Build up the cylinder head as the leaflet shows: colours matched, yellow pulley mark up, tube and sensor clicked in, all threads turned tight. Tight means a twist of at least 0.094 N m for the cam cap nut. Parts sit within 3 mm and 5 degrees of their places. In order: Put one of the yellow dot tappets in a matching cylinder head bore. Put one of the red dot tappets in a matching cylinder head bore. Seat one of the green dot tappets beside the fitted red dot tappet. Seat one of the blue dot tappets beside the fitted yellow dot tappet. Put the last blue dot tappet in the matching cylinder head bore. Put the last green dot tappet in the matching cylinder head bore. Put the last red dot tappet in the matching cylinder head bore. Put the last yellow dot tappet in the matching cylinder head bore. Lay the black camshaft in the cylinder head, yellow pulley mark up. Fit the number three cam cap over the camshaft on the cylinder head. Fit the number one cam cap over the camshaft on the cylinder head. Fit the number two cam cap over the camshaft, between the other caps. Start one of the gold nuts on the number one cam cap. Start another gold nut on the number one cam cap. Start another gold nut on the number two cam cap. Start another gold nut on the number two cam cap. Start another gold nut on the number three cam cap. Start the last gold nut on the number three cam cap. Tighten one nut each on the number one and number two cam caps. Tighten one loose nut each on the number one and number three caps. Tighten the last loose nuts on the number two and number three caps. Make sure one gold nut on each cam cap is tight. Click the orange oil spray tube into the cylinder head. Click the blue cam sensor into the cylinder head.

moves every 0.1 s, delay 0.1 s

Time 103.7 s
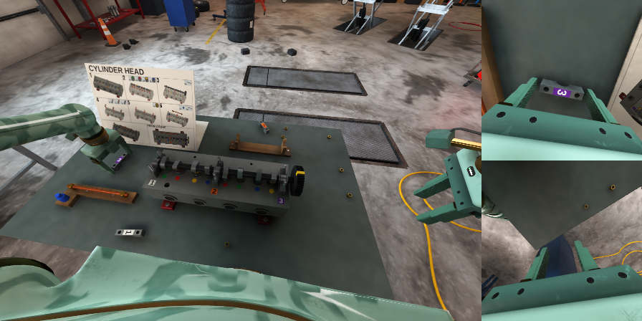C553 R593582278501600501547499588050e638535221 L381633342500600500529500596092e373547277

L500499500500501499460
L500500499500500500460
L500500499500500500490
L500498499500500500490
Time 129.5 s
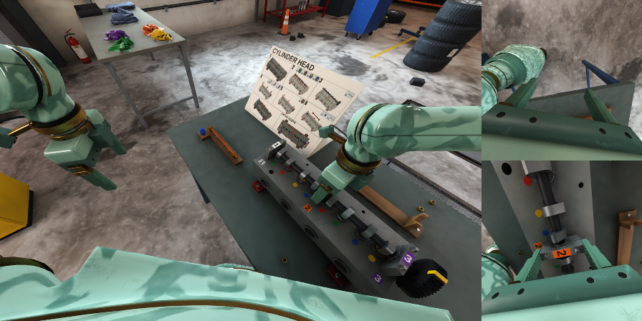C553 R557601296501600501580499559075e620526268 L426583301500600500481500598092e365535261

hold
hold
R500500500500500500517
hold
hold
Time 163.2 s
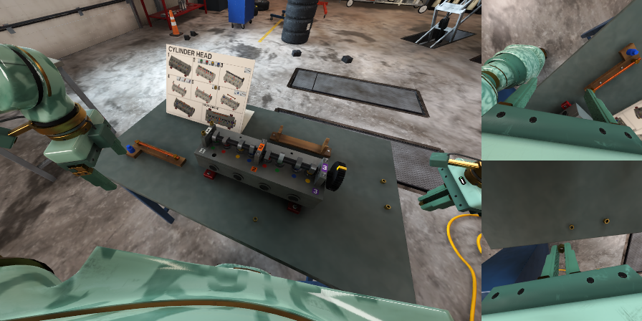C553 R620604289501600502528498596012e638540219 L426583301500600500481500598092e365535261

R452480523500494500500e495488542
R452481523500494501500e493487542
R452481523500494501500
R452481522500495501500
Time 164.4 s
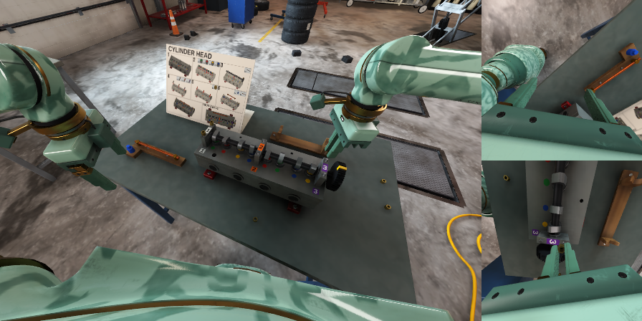C553 R559587319501600501504499600012e615525274 L426583301500600500481500598092e365536261

R449503525501494501500
R449503525501494501500
R450504525501494501500
R454503523501495500500
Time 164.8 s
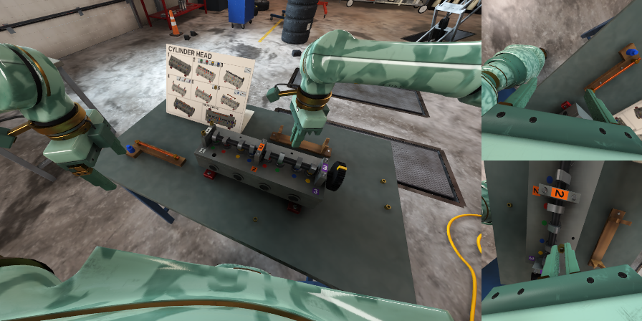C553 R537588329501600501495499600012e596526288 L426583301500600500481500598092e366536261

R459504521501495500500
R471506515
R486509508501498501500
R497507503
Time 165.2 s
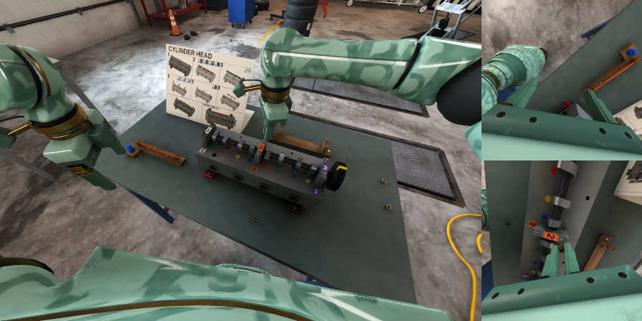C553 R520590337501600501489499599012e578529295 L426583301500600500481500598092e366536261

hold
hold
hold
hold
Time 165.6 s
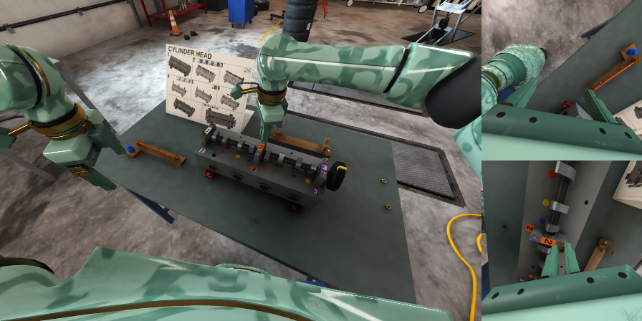C553 R519592338500600502488498599012e577531295 L426583301500600500481500598092e365536261

hold
hold
R500500499
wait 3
R501502499
R502504499
R502505499
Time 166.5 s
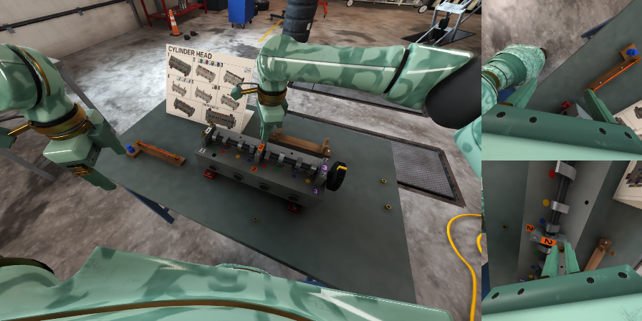C553 R519592338500600502488498599012e577531295 L426583301500600500481500598092e366536261

R502505499
R501505499
R501506499
hold
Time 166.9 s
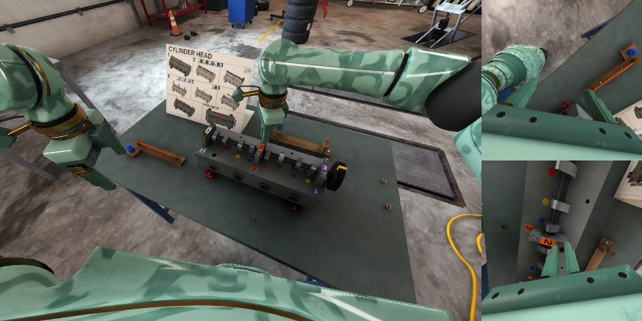C553 R520594338500600502488498599012e578532296 L426583301500600500481500598092e366536261

R501506499499504500500
R501506499499523500500
R500503500500545500500
R500503500500556499500e494483499
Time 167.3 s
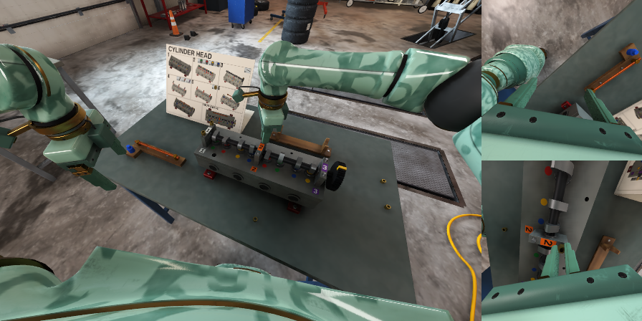C553 R520594338500600501493499600012e578531296 L426583301500600500481500598092e365536261

R500503500500558500500
R500503500500559500500
R500503500500559500500
R500503500500558500500e489481499
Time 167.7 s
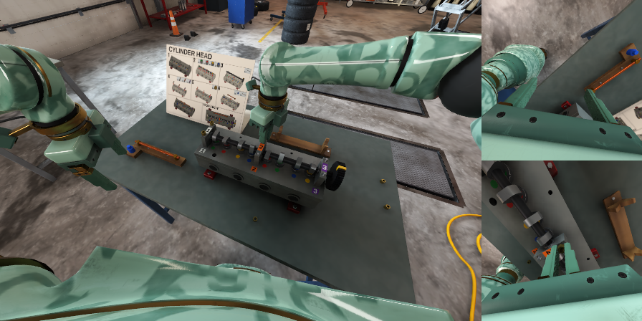C553 R520595338500600502566499575012e576524295 L426584301500600500481500598092e366536261

R500503500500558500500
R500503501500559500500
R500503501500555500500e493492499
R500503501500536500500
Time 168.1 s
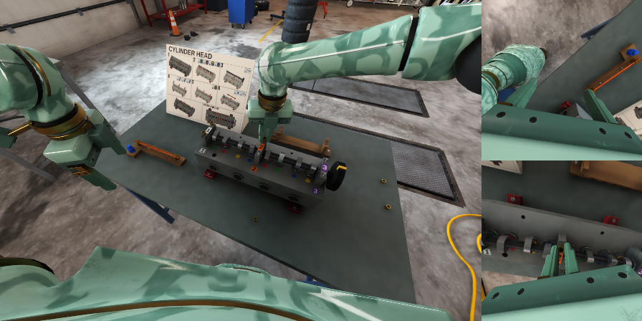C553 R519594338500600502600500492012e572516294 L426583301500600500481500598092e366536261

hold
R501503501500503500500
hold
hold
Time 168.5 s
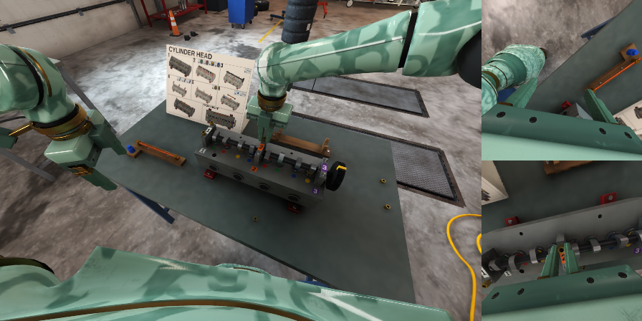C553 R519595338500600502592501462012e571516294 L426584301500600500481500598092e366536261

R501501501
R501499501
R501498501
R501496500
hold
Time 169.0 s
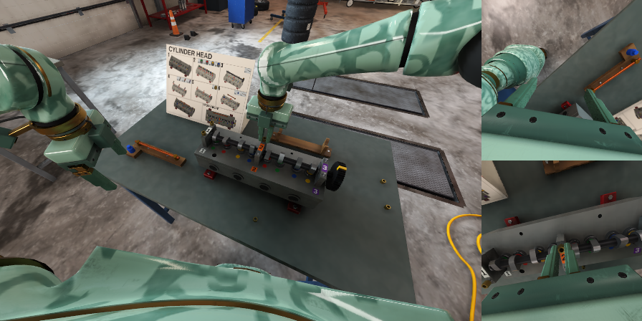C553 R519595338500600501592501461012e571515293 L426584301500600500481500598092e366536261

hold
hold
R501496501500500500514
hold
hold
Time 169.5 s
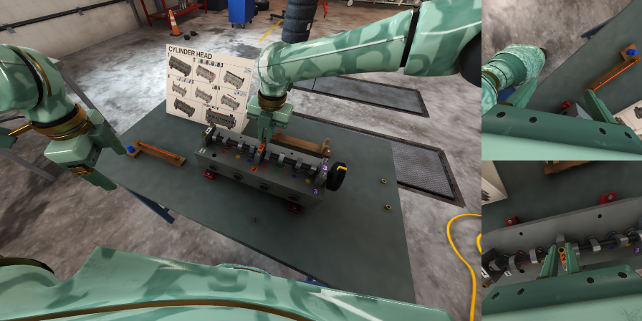C553 R519594338500600501592501462026e572515293 L426584301500600500481500598092e366536261

hold
R499495498
R499488496
R499485487500492500500
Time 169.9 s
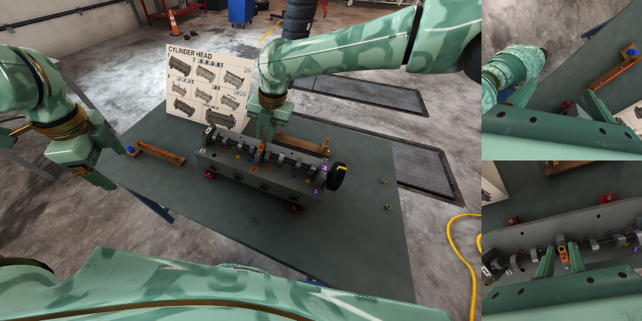C553 R519593337500600501592501462026e571515293 L426584301500600500481500598092e366536261

R497490474500478500500
R496498464500466499500
R495506458500461499500
R495515455499460500508
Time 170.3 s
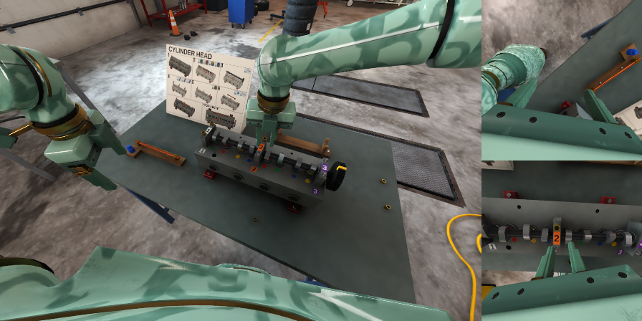C553 R518590326500600502600500495026e576512291 L426584301500600500481500598092e366536261

R494525454499460500500
R495531456499461500500
R495535457499461500500
R495538459500463500500
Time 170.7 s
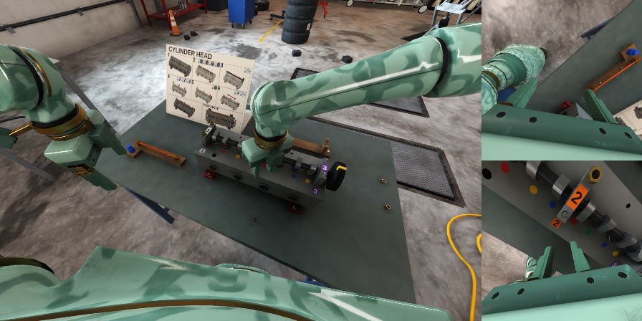C553 R515601308500600502586499550034e580518292 L426584301500600500481500598092e366536261

R495541462500467500500
R496542466500472500500
R497540471499476500500
R497533476499481500500
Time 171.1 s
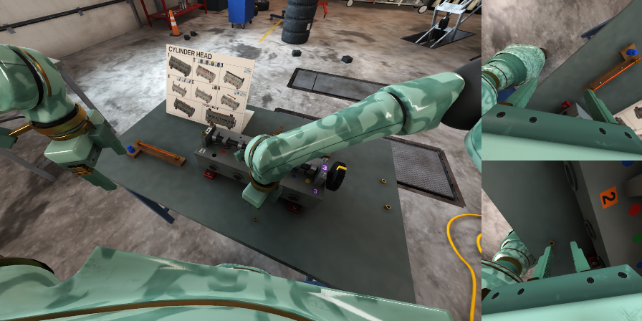C553 R514616295500600502558498581034e579531295 L426584301500600500481500598092e366536261

R498523484500487500500
R499512491501492500500
R500505496
hold
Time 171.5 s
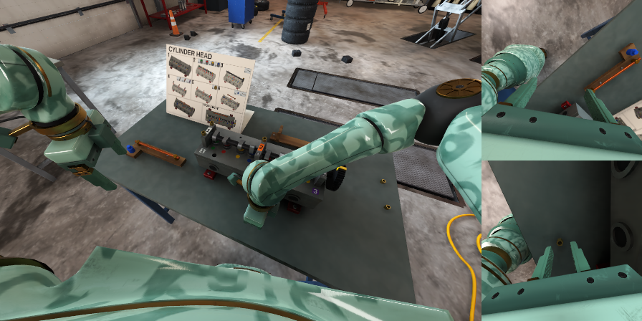C553 R513626287500600502540498592034e576539296 L426584301500600500481500598092e366536261

hold
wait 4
R500501500500497500500
R499504500499492500500
R499508500499485500500
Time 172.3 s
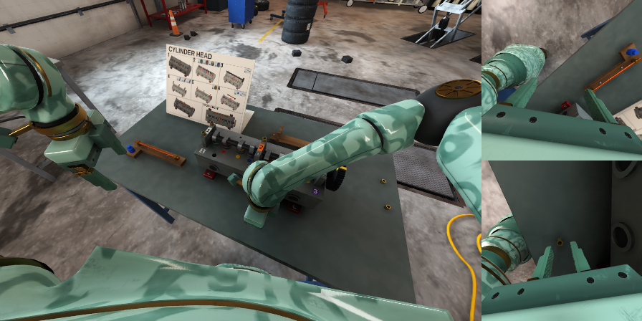C553 R513627287500600502539498592034e576540296 L426584301500600500481500598092e366536261

R498510499500479500500
R498511499500478500500
R498510499500481500500
R499507499500485500500
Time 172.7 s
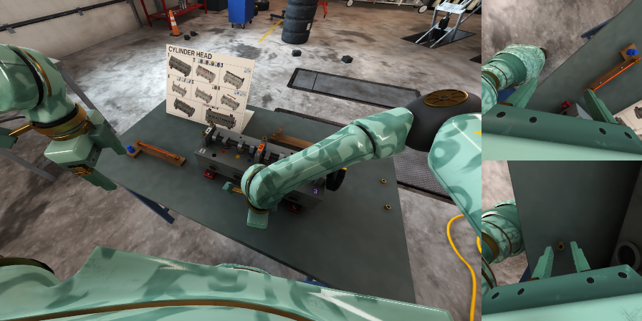C553 R512631287500600501513499599034e575544296 L426584301500600500481500598092e366536261

R499504499500491500500
R500502499500496500500
R500501500500499500466
hold
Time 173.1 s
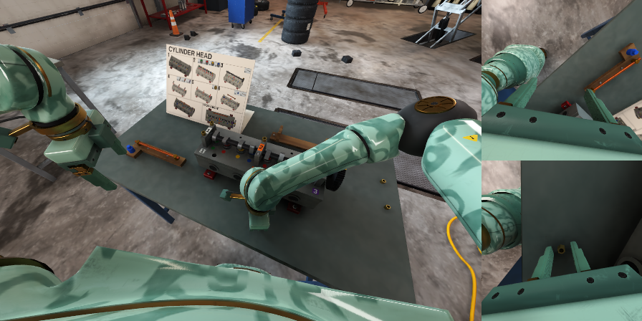C553 R512633287500600501498499600034e575546296 L426584301500600500481500598092e366536261

hold
hold
R500498500
R500491501
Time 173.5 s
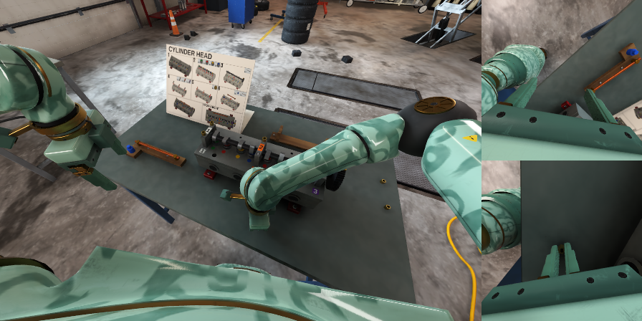C553 R512633287500600501498499600012e575546296 L426584301500600500481500598092e366536261

R500482504
R501470513500499500500
R502460522500498500500
R502454528500498500500e510470497
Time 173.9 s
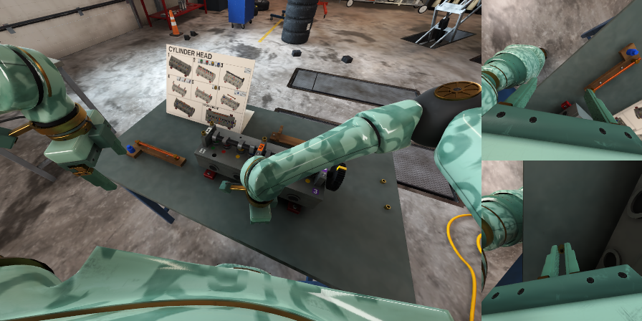C553 R512624291500600501497499600012e576540296 L426584301500600500481500598092e366536261

R502454529500498500500
R502454531500498500500
R502454532500498500500
R502456534500498500500
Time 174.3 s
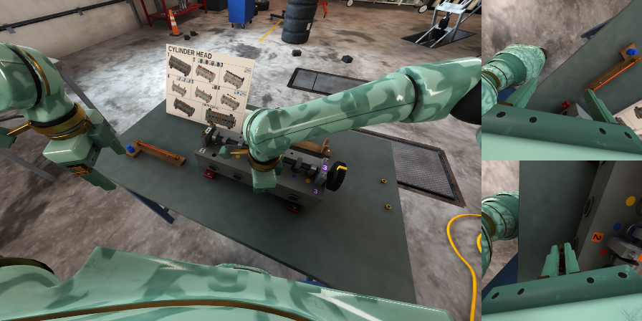C553 R513604303500600501494499600012e580528294 L426583301500600500481500598092e365536261

R502460536500497500500
R502473540500497500500
R502487541500497500500
R502501530
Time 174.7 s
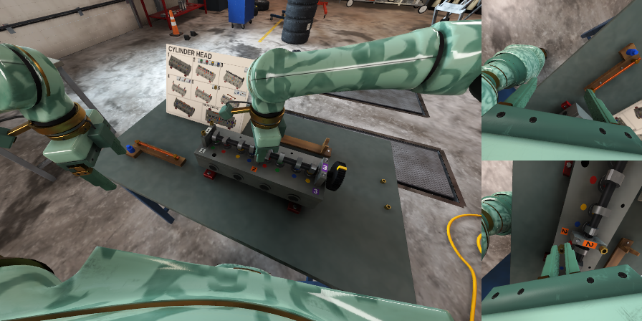C553 R514590319500600501490499599012e580521293 L426583301500600500481500598092e366536261

R501508516501499500500
R500508505
hold
hold
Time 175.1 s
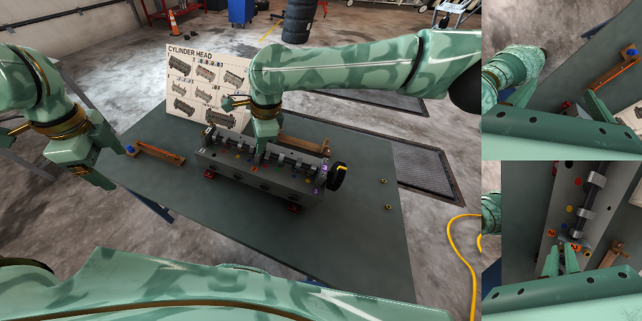C553 R514592326500600501488499599012e578524294 L426583301500600500481500598092e366536261

hold
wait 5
R500502500
R499505500
R499507500
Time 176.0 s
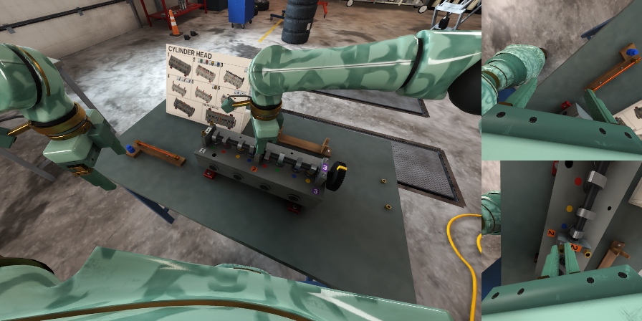C553 R514592326500600501488499599012e578524294 L426583301500600500481500598092e366536261

R500507500
hold
R500503500501504500500
R500503500500523500500
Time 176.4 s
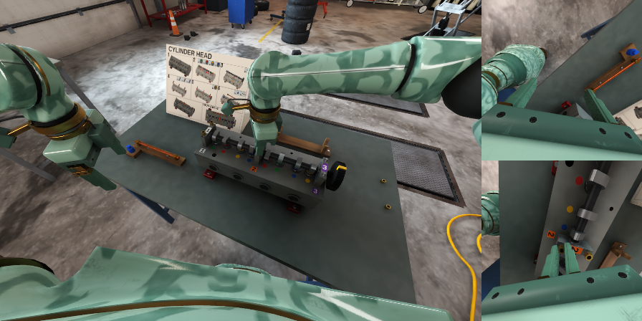C553 R514594326500600501488499599012e577526295 L426583301500600500481500598092e366536261

R500503500500544500500
R500503500500555500500
R500503500500558500500
R500503500500559500500
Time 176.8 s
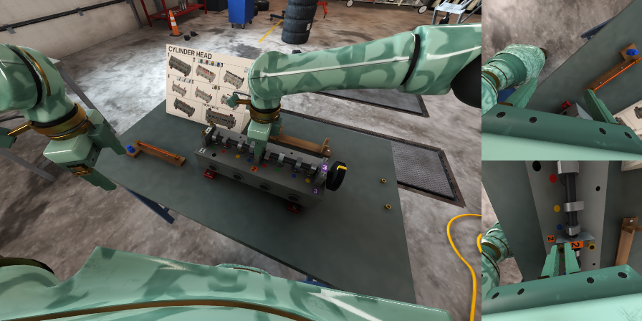C553 R514594326500600501539499592012e576521294 L426583301500600500481500598092e366536261

R501503501500559500500
R501503501500559500500
R501503501500558499500e484479495
R501503501501559499500e489485496
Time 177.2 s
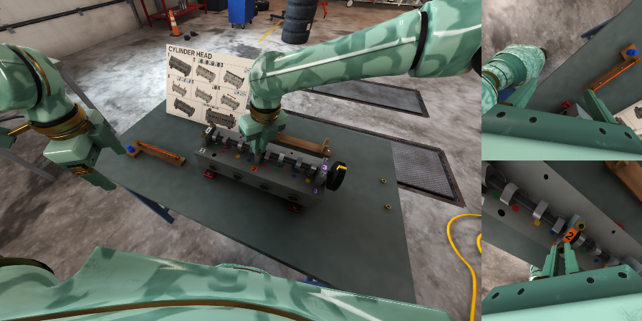C553 R514594326500600501594500533012e572513293 L426583301500600500481500598092e366536261

R501503501501556500500e497496499
R501503501500536500500
Re501503501
hold
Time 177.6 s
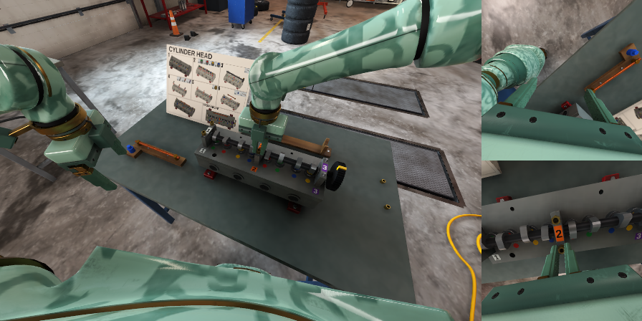C553 R514595326500600501593501464012e570509292 L426584301500600500481500598092e366536261

hold
R501500501
R501497501
R501496501
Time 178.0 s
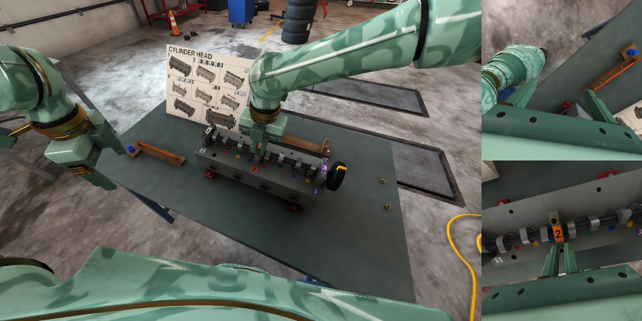C553 R514595326500600501592500462012e570510292 L426584301500600500481500598092e366536261

hold
hold
R501496501501501500514
hold
hold
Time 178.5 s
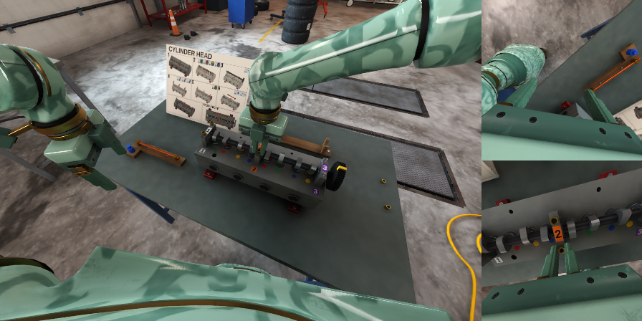C553 R514594326500600501592501461026e570509291 L426584301500600500481500598092e366536261

hold
R501496499
R503489498
R514485496500495500500
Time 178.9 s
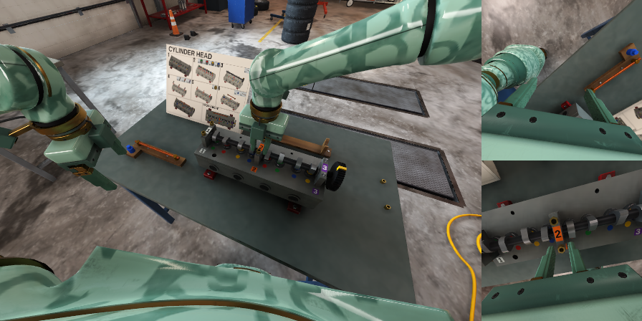C553 R514593325500600502592501461026e570509291 L426584301500600500481500598092e366536261

R532488492500486500500
R546493489500480500500
R552496487499479500500
R553497486499478499508
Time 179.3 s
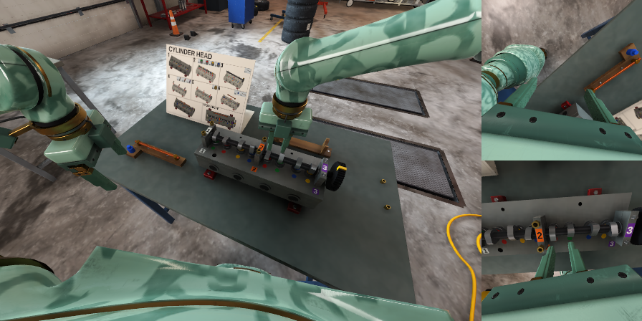C553 R528588322500600502598501480026e582507287 L426584301500600500481500598092e365536261

R553498486500478499500
R554499487500478500500
R554499487499478500500
R554499486499478499500
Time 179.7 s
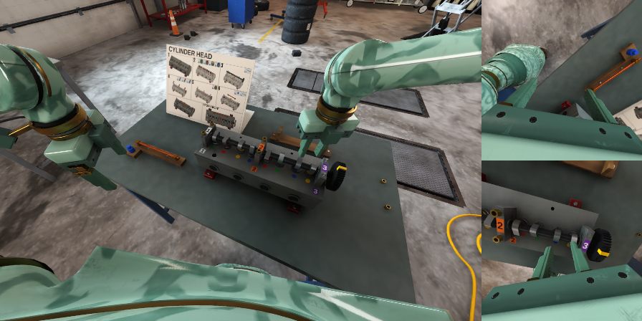C553 R550588317499600502599501512034e604510278 L426584301500600500481500598092e366536261

R553499486500478499500
R553502487500478499500
R553506487499478500500
R552513487499479500500
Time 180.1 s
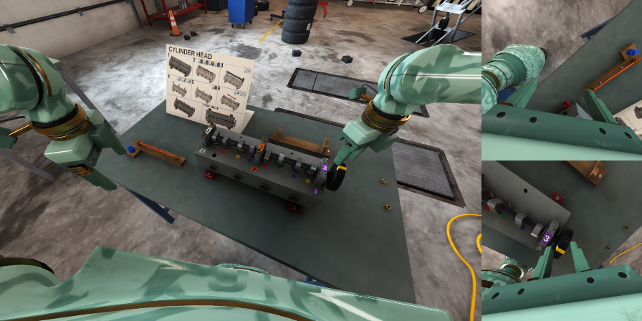C553 R569588312500600502592499538034e621516263 L426584301500600500481500598092e366536261

R548522488500481499500
R544530489500482499500
R542534490500483499500
R542535491500484500500
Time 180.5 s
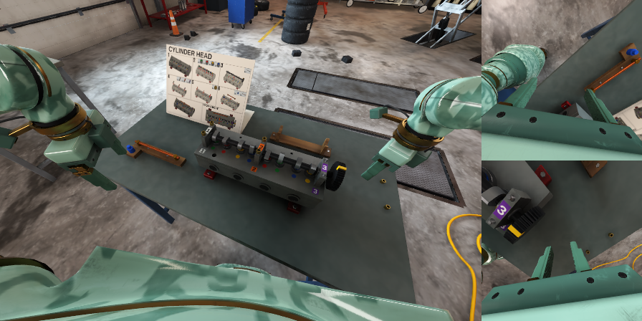C553 R589596307500600502578499563034e631527249 L426584301500600500481500598092e365536261

R541535490500484500500
R540535490500484499500
R541535490501483499500
R539533491501484500500
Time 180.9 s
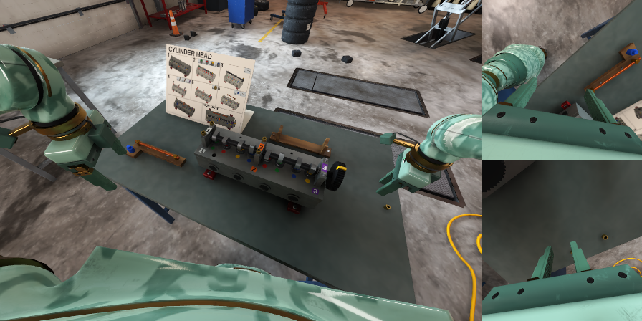C553 R609613303500600501559499581034e635536240 L426584301500600500481500598092e365536261

R536531491500485500500e503506488
R529525493500488499500
R520516495501492499500
R510508497501496500500
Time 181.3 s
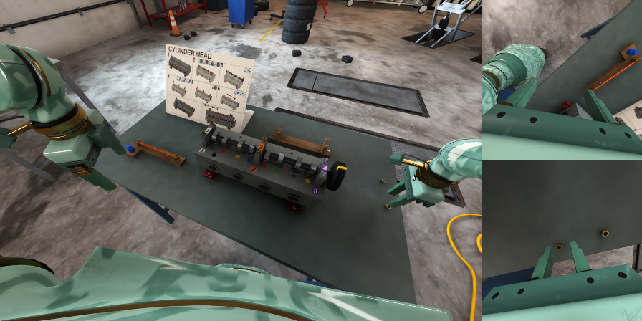C553 R622624299500600501542499591034e636539235 L426583301500600500481500598092e365536261

R504503499500498500500
hold
hold
hold
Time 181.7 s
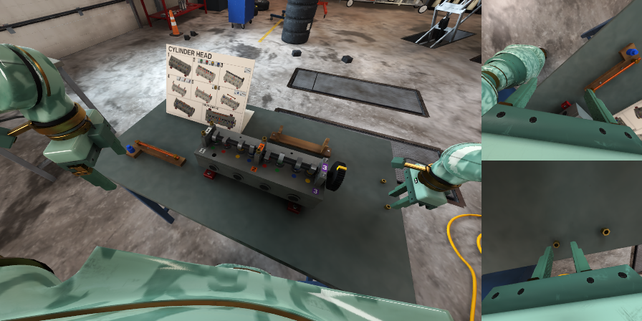C553 R624626299500600501539499592034e637540235 L426583301500600500481500598092e365536261

hold
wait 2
R498506495500496500500
R497513491500492500500
R498517492500493500500
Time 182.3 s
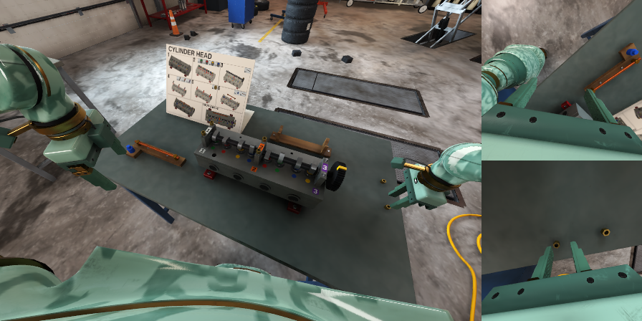C553 R624627299500600501538499593034e637540234 L426583301500600500481500598092e366536261

R499515495501496500500
R499509498
hold
R500500500
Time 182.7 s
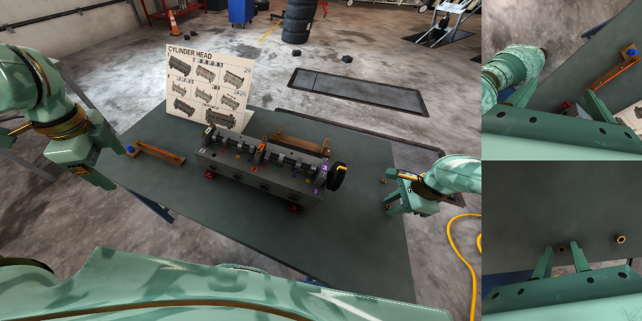C553 R623632296500600502531498595034e637542234 L426583301500600500481500598092e365536261

R500500500500500500466
hold
hold
hold
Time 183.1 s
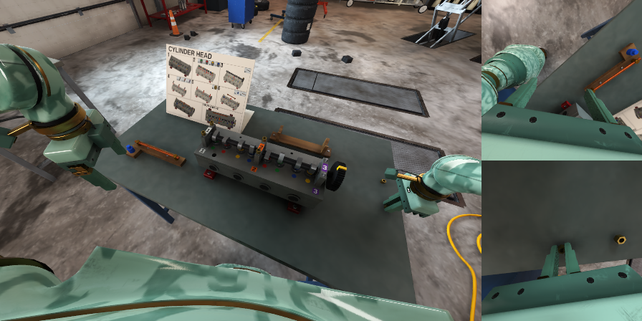C553 R623633296500600502531498595012e637542234 L426583301500600500481500598092e365536261

R500498499
R498491500
R493483501500499500500
R480473503500496500500
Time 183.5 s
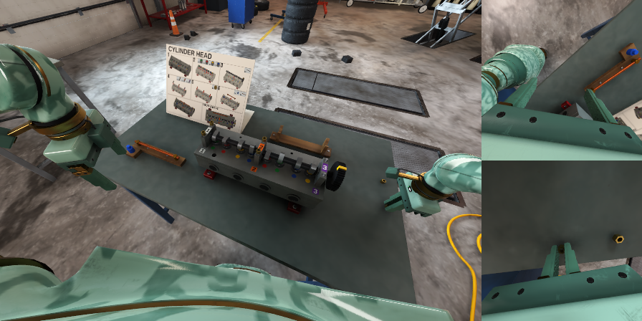C553 R623631297500600502531498595012e637542234 L426583301500600500481500598092e365536261

R467466504499493500500
R460462505499492500500
R458461506499492500500
R458461507500492500500
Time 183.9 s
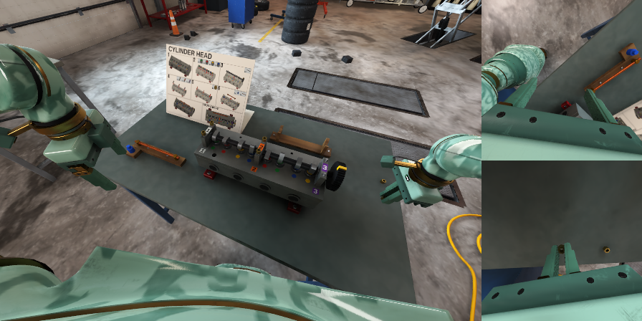C553 R609617298500600502522498598012e637539234 L426583301500600500481500598092e366536261

R458461506500492500500e494482521
R458461506500492500500
R458461506499492500500
R459462506499492501500
